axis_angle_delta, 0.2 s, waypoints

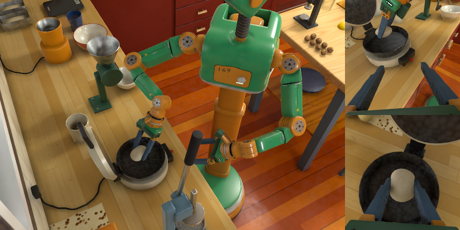R 410 -274 100, 50 -25 -83, -46 -89 0, 46. L 356 -76 121, -5 -84 -54, -100 6 0, 80. Camera 1051 66 1202, -60 -19 -77, -31 95 0

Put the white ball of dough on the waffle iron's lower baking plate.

right position: 0.0 0.1 -1.8; rotation: 0.60 0.74 0.29 1.3; gripper: 4.5
left position: 0.0 0.0 0.0
